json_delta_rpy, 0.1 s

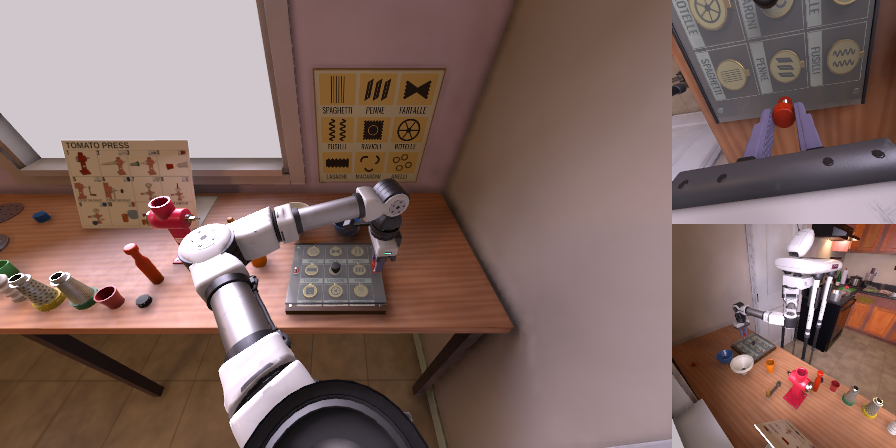R 668 -114 74, -1 1 -100, 100 8 -1, 26. Base. Head 0 43. Camera 253 1 609, 73 0 -68, 0 -100 0

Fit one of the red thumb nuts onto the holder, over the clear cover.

{"arm": {"position": {"x": 0.8, "y": 0.5, "z": -0.1}, "grip": 0.11}}
